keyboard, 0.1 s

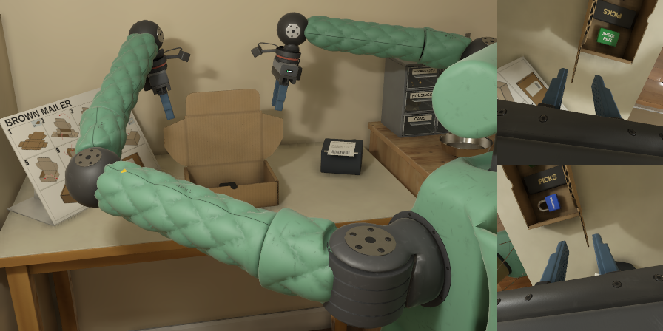R 71 456 1542, -20 98 -2, -15 -1 99, 35. L -225 457 1488, 21 98 5, 20 1 -98, 36. Camera 698, -1 38 92, 100 2 0

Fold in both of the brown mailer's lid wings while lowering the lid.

R> a1 w1 q1 L> w1 x3
